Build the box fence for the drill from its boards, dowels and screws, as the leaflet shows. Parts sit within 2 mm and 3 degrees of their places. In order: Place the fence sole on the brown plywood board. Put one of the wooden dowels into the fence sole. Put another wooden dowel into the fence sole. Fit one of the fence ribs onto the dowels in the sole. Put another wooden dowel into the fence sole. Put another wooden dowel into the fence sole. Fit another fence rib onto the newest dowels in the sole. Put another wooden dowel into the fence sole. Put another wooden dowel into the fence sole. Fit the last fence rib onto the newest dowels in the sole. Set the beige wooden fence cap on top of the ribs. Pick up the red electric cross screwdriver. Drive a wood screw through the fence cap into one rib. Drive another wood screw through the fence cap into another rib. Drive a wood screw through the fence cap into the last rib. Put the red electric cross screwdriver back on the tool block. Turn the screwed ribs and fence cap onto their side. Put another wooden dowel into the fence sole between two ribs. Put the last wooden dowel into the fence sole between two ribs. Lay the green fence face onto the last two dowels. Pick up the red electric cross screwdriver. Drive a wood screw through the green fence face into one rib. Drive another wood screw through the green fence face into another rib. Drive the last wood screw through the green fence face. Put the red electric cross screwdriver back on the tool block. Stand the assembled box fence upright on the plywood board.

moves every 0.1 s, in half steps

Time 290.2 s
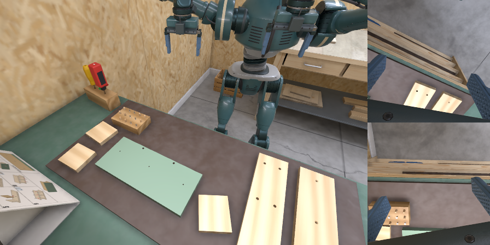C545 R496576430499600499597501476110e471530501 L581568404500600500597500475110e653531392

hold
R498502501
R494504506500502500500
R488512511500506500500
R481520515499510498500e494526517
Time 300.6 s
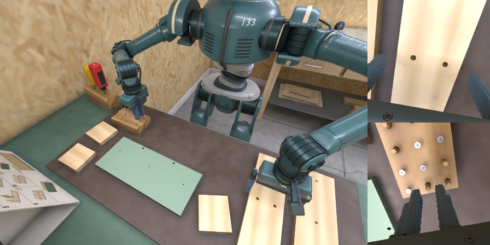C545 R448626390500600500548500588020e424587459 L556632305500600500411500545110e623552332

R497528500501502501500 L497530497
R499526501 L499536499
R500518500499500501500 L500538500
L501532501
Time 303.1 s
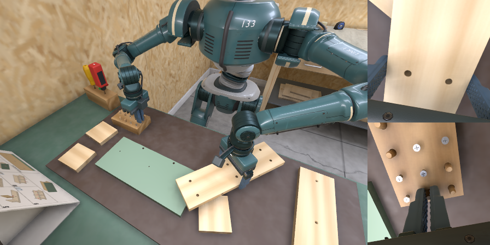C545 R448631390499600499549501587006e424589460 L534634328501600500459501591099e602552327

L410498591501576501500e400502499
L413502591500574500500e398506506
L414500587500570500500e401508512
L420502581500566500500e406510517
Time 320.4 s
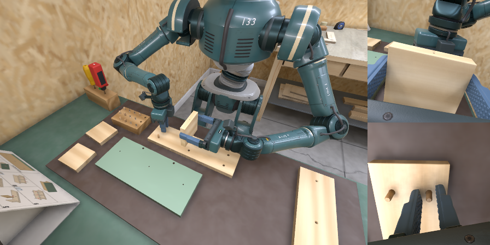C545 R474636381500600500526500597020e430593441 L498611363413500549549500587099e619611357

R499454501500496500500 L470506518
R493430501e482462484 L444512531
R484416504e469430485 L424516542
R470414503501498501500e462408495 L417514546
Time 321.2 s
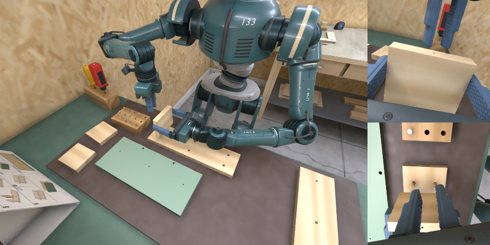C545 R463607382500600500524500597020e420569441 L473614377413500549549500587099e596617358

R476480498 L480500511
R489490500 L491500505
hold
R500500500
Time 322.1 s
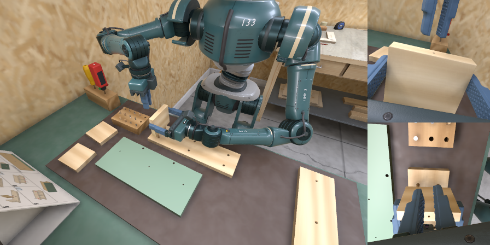C545 R462605381500600500524500597014e420567441 L470615378413500549549500587099e594617358

R532504481 L499512499
R536506480 L500514500
R534508481 L500514500
R527514485 L500514500
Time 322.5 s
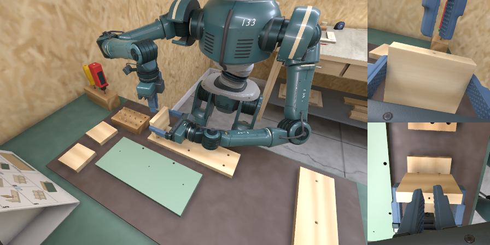C545 R469606377500600500524500597014e422569433 L470617378413500549549499587099e593618360

R520516489 L500514500
R511516495 L500514500
R503512497 L500516500
R500508500
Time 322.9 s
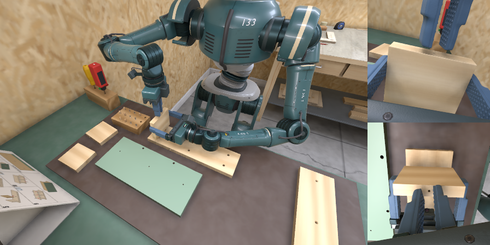C545 R472609376499600500524500597014e424570431 L470618378413499549549499587099e593619361

hold
hold
hold
R499502499 L499516501
R499506499 L499518501
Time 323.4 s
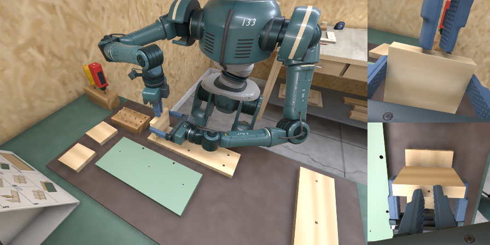C545 R472610376500600500524500597014e424571431 L470618378413499549549499587099e593619361

R499512499 L500524500
R497518500 L500532500
R497522500 L500538500
R499524499 L500544500499500496500
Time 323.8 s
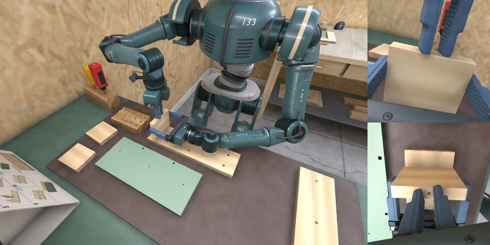C545 R472612376499600499524501597014e424572432 L470619378413497549549499587099e593620363

R497528500 L500548500
R497534500 L500552500
R499540501 L500552500
R499544501 L500552500
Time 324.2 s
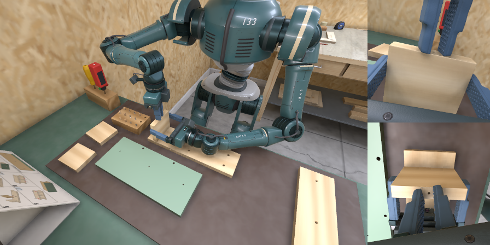C545 R472614376499600499523501597014e424573432 L470621378413494549549500587099e592622365

R497546500
R497548500
hold
R499548501501502499500
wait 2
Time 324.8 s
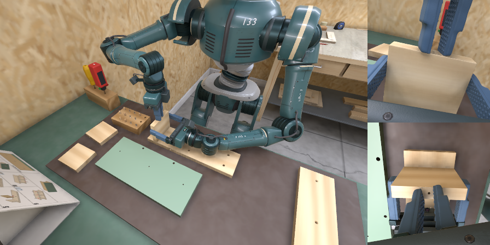C545 R472614376499600499524501597014e424573432 L470622378413494549549500587099e592622366

R499538501 L500538500
R499528501 L500530500
R496504504 L500516500
R491476508 L500506500496500490510
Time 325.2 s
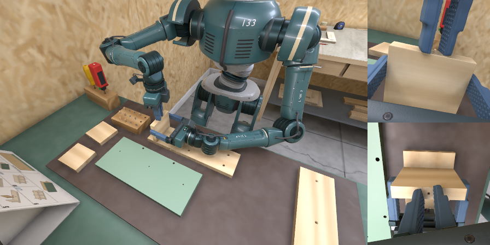C545 R471614376500600500524500597014e424573432 L470622378413496549549499587099e592622365

R483444519500504500500e485464519 L500504500
R475420532500506500500e476438533
R463412546500508500500e473418553
R459414553500508500500e476426564 L506500497
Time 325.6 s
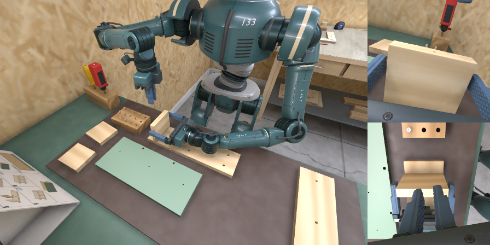C545 R465597384500600499529501596014e420562439 L470622378413499549549499587109e593620363

R459420553500508500500e484434565 L522484488497502497500e504500496
R466434546501508501500e490450556 L537472476493504496500e534474460
R475452532 L538472464485510493500e530448433
R485472519 L528486457472518488500
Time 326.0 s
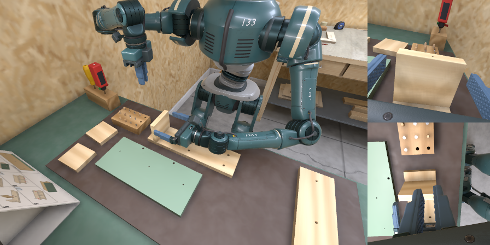C545 R459584393499600499533501595014e417551451 L477617372416507553553504584109e598615355

R491488508 L514502454457528480500
R497498503500502500500 L504516449446534474500
L499522443440538472500
L496524440440540472500
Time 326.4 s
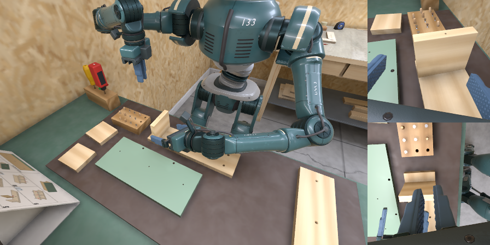C545 R458583393499600499533501594014e417550452 L478620362435544562575522562109e590599341

L496524438439540470500
L496524438439540470500
L497522436437540471500
L498522433437540471500
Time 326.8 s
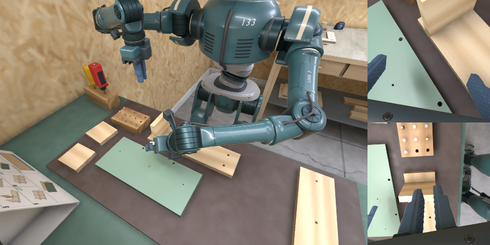C545 R458584393499600499533501594014e417550452 L477625348466581548594525525109e573582335

L498520433437538471500
L496516432437538471500
R500500500 L497512436444536473500
L497510445451530477500
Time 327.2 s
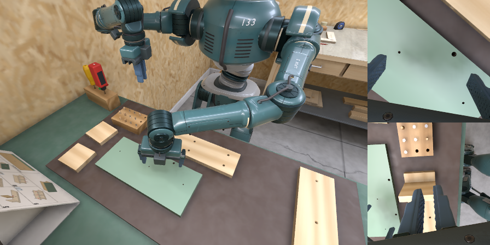C545 R458584393499600499533501594014e417550452 L477628334493599514599508491109e556569338

L497508462465520484500
L496506476478512491500
L497504489490506495500
hold
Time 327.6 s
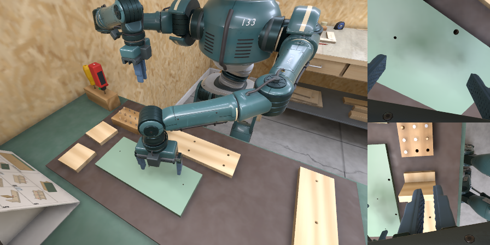C545 R458583393499600499533501594014e417550452 L476629330500600500598500482109e550566341

hold
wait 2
L501502501
hold
hold
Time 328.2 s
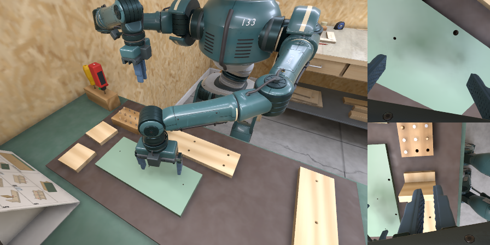C545 R458583393499600499533501594014e417550452 L476630330500600500598500482109e550566341

hold
B500498497
B501493486
B502486472
B503479457
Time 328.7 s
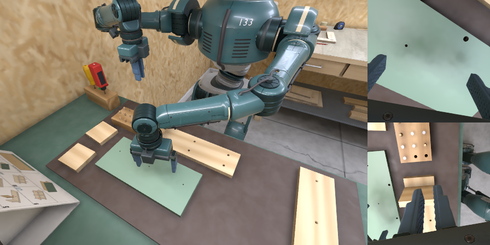C545 R454583398499600500537501593014e415550458 L469630334500600501598500478109e544566342

B504473446
B505469437
B505467433
B504466432
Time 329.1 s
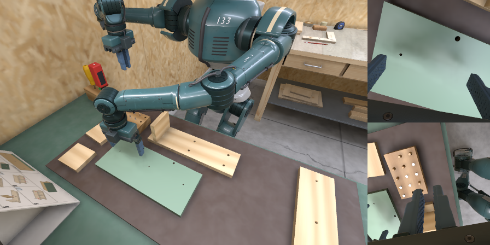C545 R435584421499600500553501585014e408550487 L439630355500600501592500461109e514566350

B504468436
L502500501499500502500 B504472443
B504477453
L502500496 B503483466
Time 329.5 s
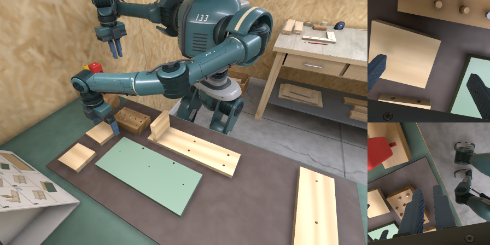C545 R423584444499600499566501575014e406550516 L416630378500600500585500447109e488566362

B501490481
hold
hold
hold
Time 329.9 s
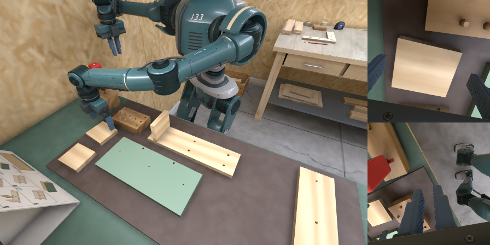C545 R420584451499600499569501572014e406550522 L410630386500600500582500443109e483566365

hold
hold
hold
hold
L500502500
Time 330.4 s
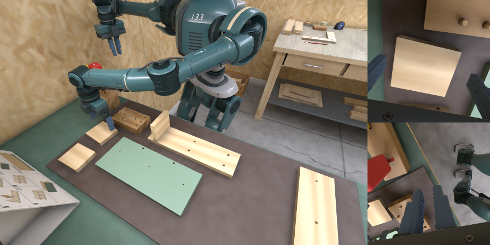C545 R420584451499600500569501572014e406550521 L410630385499600500582501443109e483566365

L499506502
L498512504
L497518503
L497524503500502500500
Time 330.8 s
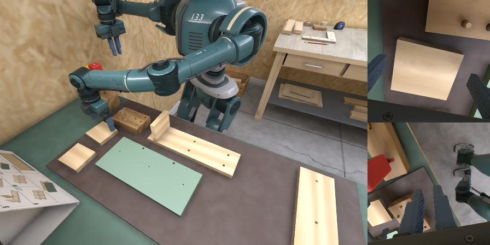C545 R420584451499600500569501572014e406550521 L410631386499600500582501443109e482567366

L499530502
L499534502
L500538500
L500532500
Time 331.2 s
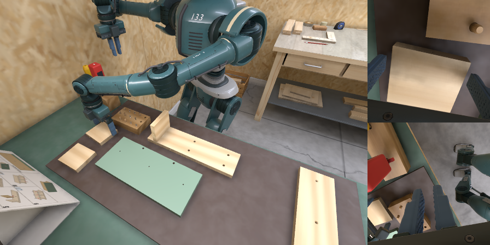C545 R420584451499600500569501572014e406550521 L410639386500600500582501443109e482571368

L500522500
L500510500
L500504500
hold
L500500500498500499476
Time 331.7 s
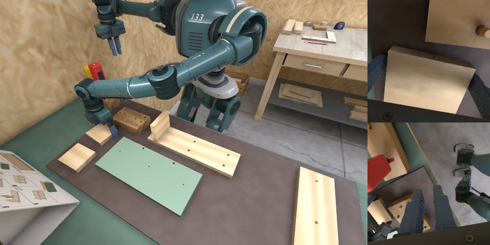C545 R420584451499600500569501572014e406550521 L410642387499600500582501443109e482572369

hold
hold
hold
hold
